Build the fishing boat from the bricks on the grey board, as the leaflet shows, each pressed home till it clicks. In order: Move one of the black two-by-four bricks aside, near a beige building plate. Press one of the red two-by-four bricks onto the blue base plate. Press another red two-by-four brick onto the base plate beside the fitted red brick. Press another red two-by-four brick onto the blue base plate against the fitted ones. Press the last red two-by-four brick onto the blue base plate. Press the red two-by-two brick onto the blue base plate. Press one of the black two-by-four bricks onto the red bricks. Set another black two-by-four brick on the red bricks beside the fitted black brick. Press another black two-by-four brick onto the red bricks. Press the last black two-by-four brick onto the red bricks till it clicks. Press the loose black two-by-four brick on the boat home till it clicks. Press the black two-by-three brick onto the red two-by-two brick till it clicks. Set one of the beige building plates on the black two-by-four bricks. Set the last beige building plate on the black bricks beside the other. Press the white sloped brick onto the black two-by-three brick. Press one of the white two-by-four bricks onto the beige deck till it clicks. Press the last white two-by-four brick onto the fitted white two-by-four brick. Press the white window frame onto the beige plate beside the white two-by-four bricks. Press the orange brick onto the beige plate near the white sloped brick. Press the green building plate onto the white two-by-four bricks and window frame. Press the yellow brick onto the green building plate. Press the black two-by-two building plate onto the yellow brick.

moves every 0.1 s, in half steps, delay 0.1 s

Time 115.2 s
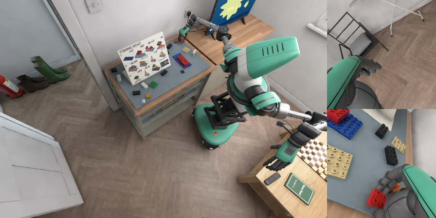C562 R559750587500600500414500449027t515525624i524567625m507567625r490540560l479539555e637698544 L655697286500600500556500583096t515512623i521394624m504394625r487393622l472396602e739686335

R502488500r500501497l500501498
hold
hold
R496480489r500501499l500501499
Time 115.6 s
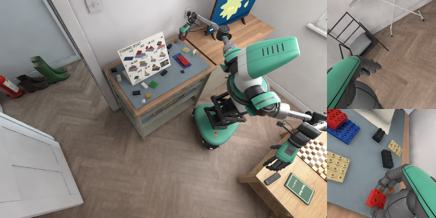C562 R560747587500600500414500449027t515525624i524567625m507567625r490541557l479540552e637698544 L655697286500600500556500583096t515512623i521394624m504394625r487393622l472396602e739686335

R492462473500498500500
R486462444500496500500
R478472415500496500500t501512497r499501499l500501499
R472482394500496500500
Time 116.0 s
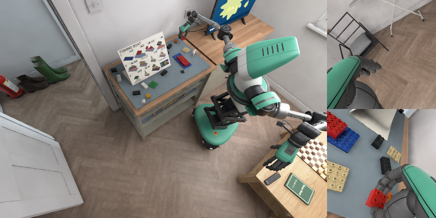C562 R557740576500600500415500448027t515525624i524567625m507567625r490542557l478542551e644696544 L655697286500600500556500583096t515512623i521394624m504394625r487393622l472396602e739686335

R469490382500494500500
R467496378498494502500
R469500378498494500500
R470500386498494500500
